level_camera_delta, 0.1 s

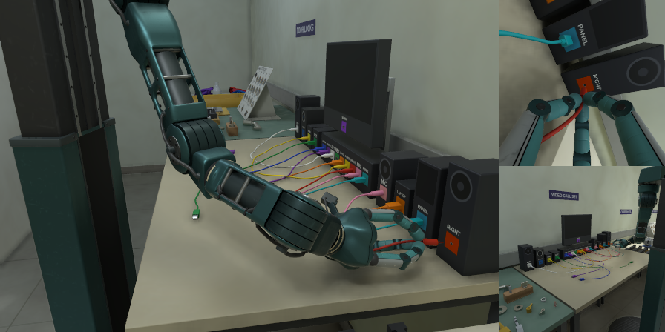R 258 309 530, 96 20 19, 28 -64 -71, 2, tips 0 -9 153, 10 5 154, -6 4 152. Base. Camera 1210, -1 30 95, 100 3 0

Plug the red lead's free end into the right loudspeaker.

R501501500500500500498t500505497i492495496m501500499 B500500500
